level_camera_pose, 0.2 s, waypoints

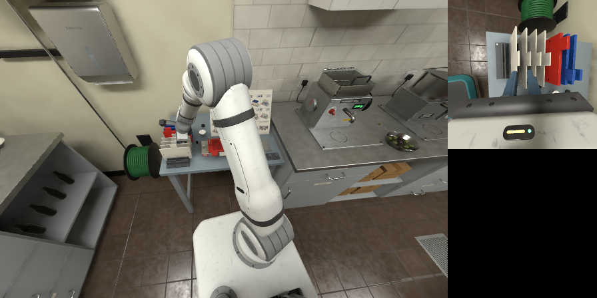R -242 582 547, -40 89 22, -18 -31 93, 19. Base. Camera 1620, 0 77 64, 100 0 0
R439646387460589522482469593019 B500500500

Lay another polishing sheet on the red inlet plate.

R430649387444582494489499599019
